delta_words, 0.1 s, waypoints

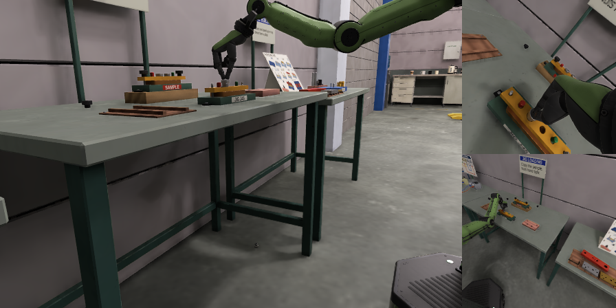R -20 -2 1042, 0 100 0, -97 0 25, 0, tips 15 39 124, 17 51 125, 6 44 70, -10 41 62. Base. Camera 944, -1 24 97, 100 2 0

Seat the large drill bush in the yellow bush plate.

R right 1 down 10 away 1 tipaway 0t501514495i502488496m500500498r500500500 B500500500
